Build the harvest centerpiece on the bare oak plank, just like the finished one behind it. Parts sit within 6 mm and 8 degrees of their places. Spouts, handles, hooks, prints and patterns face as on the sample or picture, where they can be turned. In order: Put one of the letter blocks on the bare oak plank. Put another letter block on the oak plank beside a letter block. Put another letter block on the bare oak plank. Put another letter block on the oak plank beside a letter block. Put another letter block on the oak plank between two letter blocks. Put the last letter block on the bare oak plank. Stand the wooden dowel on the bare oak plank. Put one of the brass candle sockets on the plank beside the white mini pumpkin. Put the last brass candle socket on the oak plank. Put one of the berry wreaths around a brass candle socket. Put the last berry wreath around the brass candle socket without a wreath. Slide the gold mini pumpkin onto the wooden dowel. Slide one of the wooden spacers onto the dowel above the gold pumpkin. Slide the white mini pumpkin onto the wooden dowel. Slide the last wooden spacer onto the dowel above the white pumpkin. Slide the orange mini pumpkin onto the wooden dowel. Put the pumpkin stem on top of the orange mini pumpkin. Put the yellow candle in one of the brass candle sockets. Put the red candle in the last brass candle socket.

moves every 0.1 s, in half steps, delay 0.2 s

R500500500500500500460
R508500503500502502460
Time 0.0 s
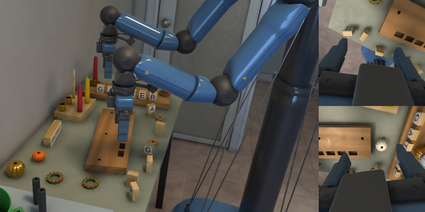C528 R463656605500600500482500598094e538619618 L487656495500600500482500598094e561621511

R519502507499508506460
R539506512498516512500
R558506520498524516464 L502498500
R575506527500530516500
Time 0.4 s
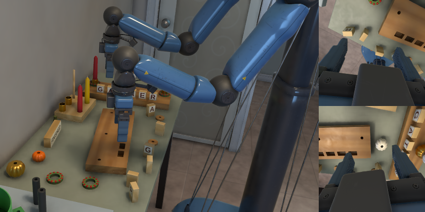C528 R465657606497600500486500599071e541621619 L487656494500600500482500598094e561621511

R585506528500532516500
R589506529500534512500
R591506531501536508500
R592506533503536508500
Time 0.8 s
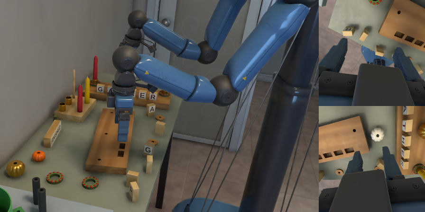C528 R483658612484599501509500600043e562629622 L487656495500600500482500598094e561621511

R592506533503536508500
R587504530503534506500
R577504527503530505500
R558504518502522502500
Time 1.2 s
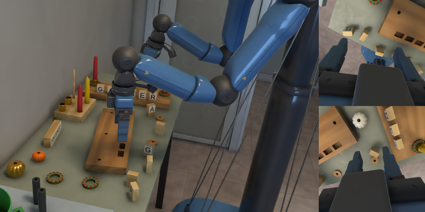C528 R503659619479597508537500593043e586632626 L487656494500600500482500598094e561621511

R535502511502514502500
R517502506
R506502503500502500500
hold
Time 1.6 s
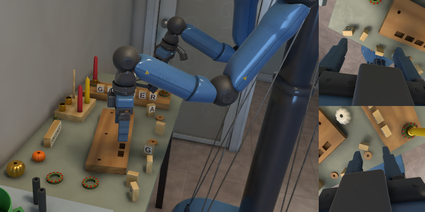C528 R514660622477597513550500587043e600631629 L487656495500600500482500598094e561621511

hold
L502500500500500500460
L506508499500506500460
L512520498500512500460
L521538493500520500500
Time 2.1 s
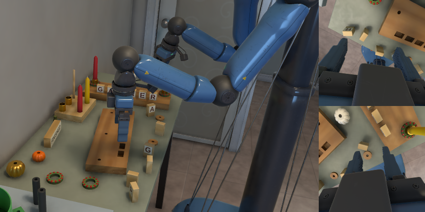C528 R514660623478597513551500586043e601631629 L487656495500600500482500598094e561621511

L530554490500528500500
L534562491500532500500
L534562491500534502500
L530556490500530502460
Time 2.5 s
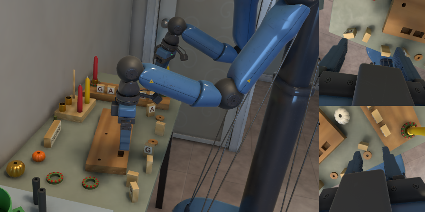C528 R514660623478597513551500586043e601631629 L491665493501600500497500600094e567624511

L525546491500524500473
L517530496500518500500
L510518497500510500500
L504508499
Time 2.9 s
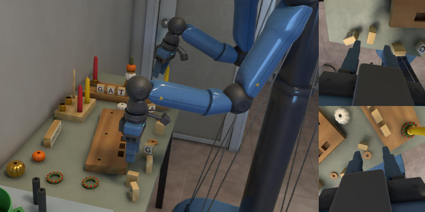C528 R515660623478597513551500586043e601631629 L498677491500600500520500598040e575627512

hold
hold
L500516500
L500534500
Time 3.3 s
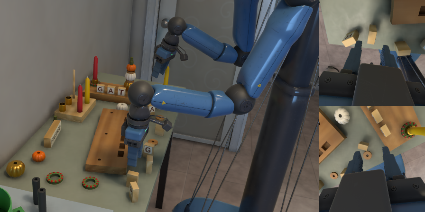C528 R514660623478597513551500586043e601631629 L499680491500600500524500597040e576627512

L500554500
L500566500500498500500
L500552500
L500532500498500502475
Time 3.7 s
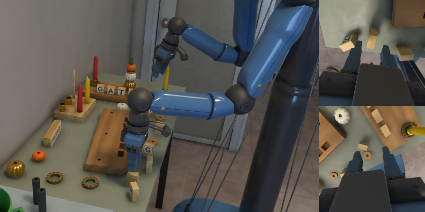C528 R514660623478597513551500586043e601631629 L499687491500600500524500597040e576627512

L500516500
L502506500500500500500
hold
L500500500
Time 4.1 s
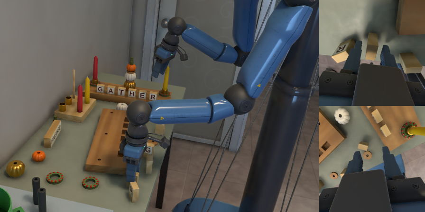C528 R514660623478597513551500586043e601631629 L499696491500600500524500597040e576627512

hold
hold
hold
L500500500500500500494
hold
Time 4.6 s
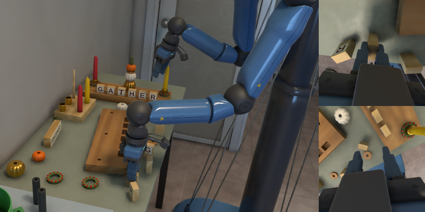C528 R514660623478597513551500586043e601631629 L499696491500600500524500597019e576627512

hold
L500486500
L501468504500502500500
L503456519500510498500
L505450537498520498500
L505458565498534498500
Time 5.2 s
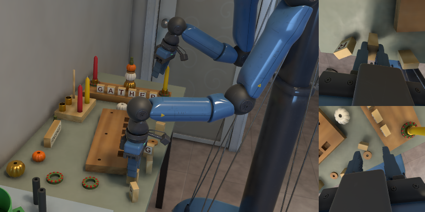C528 R514660623478597513551500586043e601631629 L499691492500600500525500597018e576628512

L502472587498544498500
L495482596500546498500
L486488599502546500500
L484494601502546500500
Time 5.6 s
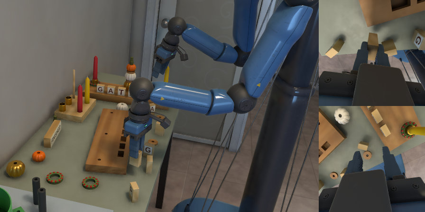C528 R515660623478597513551500586043e601631629 L500683507501600498551501586018e579628516

L484496599502546500500
L486496599502546500500
L488496599502546500500
L490498600502546500500
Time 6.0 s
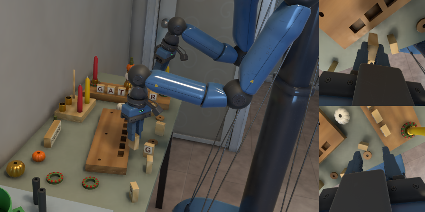C528 R514660623478597513551500586043e601631629 L497682530501600498578500563018e576628522

L488498599502546500500
L488498599502546500500
L488498597502544500500
L490500583502538500500
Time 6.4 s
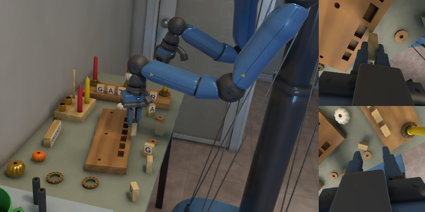C528 R514660623478597513551500586043e601631629 L494681552500600499595500531018e571626529

L494500570502532500500
L497500548500524500500
L498498528500514500500
L498498512
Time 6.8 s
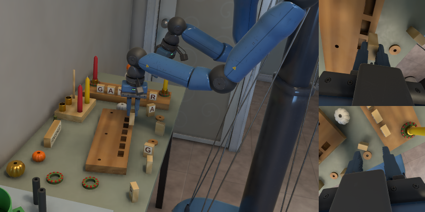C528 R514660623478597513551500586043e601631629 L492681570500600499600500504018e566622537

hold
hold
L486504500
L472510500
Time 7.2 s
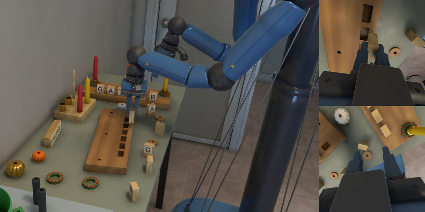C528 R514660623478597513551500586043e601631629 L492681572500600499600500500018e564621539

L476518499
L484524500
L492524499
L498518500
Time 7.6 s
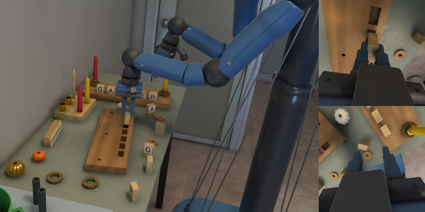C528 R514660623478597513551500586043e601631629 L488685572501600499600499500018e560618540

L502516500
L502512500500502502500
L500508500
L500502500500500500500
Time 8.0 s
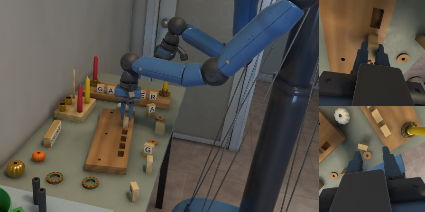C528 R515660623478597513551500586043e601631629 L487689572500600500600500500018e559618540

hold
hold
L500506498
L500512498
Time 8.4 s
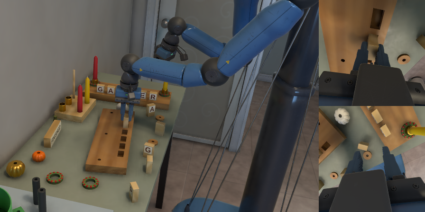C528 R514660623478597513551500586043e601631629 L487689572500600499600500499018e559618540

L500512500
L500510500500500500514
L500506500
hold
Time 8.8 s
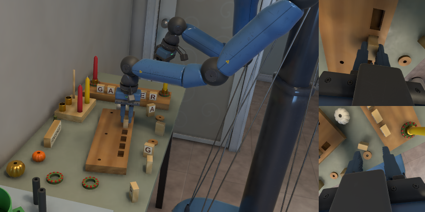C528 R514660623478597513551500586043e601631629 L487692572500600500600500499018e559617540

hold
hold
hold
R512504490500496498497 L502490500
R525512477497490494500 L502478500
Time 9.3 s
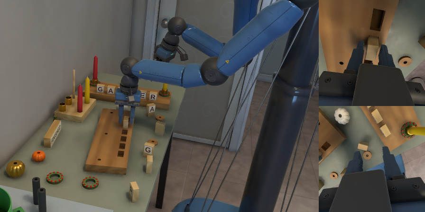C528 R514660623478597513551500586043e601631629 L487692572500600500600500499032e559617540

R544522460493482489500 L502468500
R560530444492476485500 L500462500
R569534437493474481500 L500468500
R572536435493474479500 L500480500
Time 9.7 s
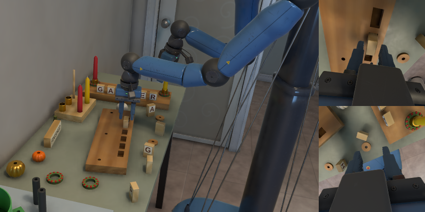C528 R522664616483598508542500591043e605630631 L487687572500600500600500499032e560618540

R565532442493476481500 L500492500
R553526453494478485500
R535518467497486490500
R521510479497492492500
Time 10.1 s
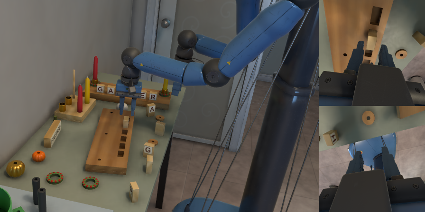C528 R536671603496600502524500597040e608629638 L487683572500600500600500499032e560618540

R511504491
hold
hold
hold
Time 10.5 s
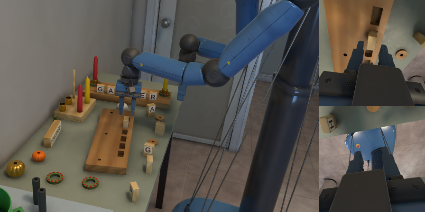C528 R541673599500600500518500598040e608628640 L487683572500600500600500499032e560618540

L512496490500498500500
L524494475500494500500
L543494456500488500500
R499500496 L561496440500484500500
R493502489500502500500 L572500431500482500500
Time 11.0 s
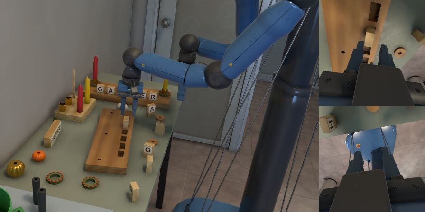C528 R540673599500600500518500598040e608628640 L489683569500600500600500501032e563620538

R485504478500504500500 L573504429500482500500
R469510459500508500500 L573504427500482500500
R453516443500514500500 L573504427500482498500
R446518436500516500500 L573504427500482498500
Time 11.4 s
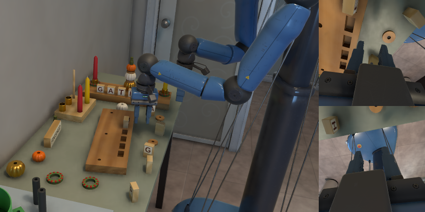C528 R539674597500600500520500598040e605629639 L504682555499600500599501514032e580628529

R447516434500516500500 L571502427500482500500
R454514441500514500500 L573500427498482500500
R464510453500512502500 L575500430498482498500
R476506468500508502500 L572500431500482498500
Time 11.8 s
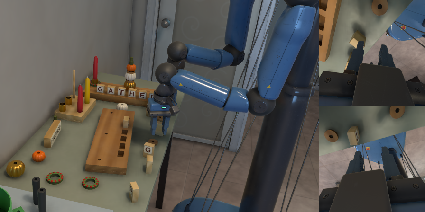C528 R528678583501600500531500595040e591632630 L520683539499600501596500528032e598632521

R486504484 L570498431500482500500
R493502493 L563498440498484500500
L551500451498486500500
L533502464498492500500
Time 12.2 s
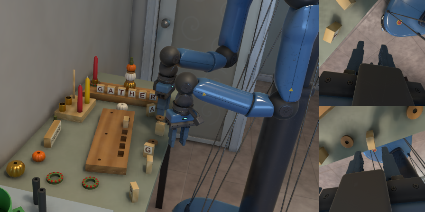C528 R522680575500600501537499593040e583632625 L536683523500600501591500541032e616632520

L519500478498496500500
R500500500500502500500 L509500491500498500500
hold
hold
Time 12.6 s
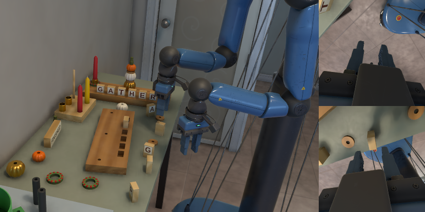C528 R521679575500600500536500593040e583632624 L545683515500600500588500548032e624630522

hold
R500516502
R500536502
R500554500
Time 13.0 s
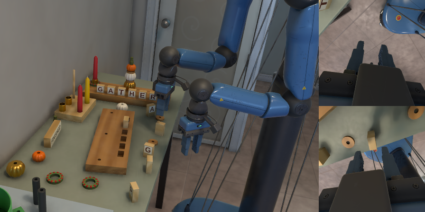C528 R521680575500600500537500593040e583632624 L545683514500600500588500548032e625630522

R500564500
R502552502
R502532500498500500475
R500516500
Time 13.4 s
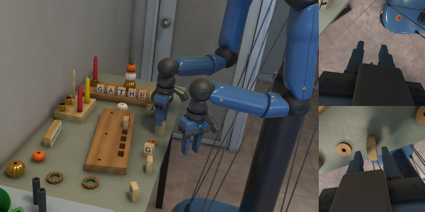C528 R521692575500600501537499593040e584632625 L545683514500600500588500548032e625630522

R500506500
R500502500
hold
hold
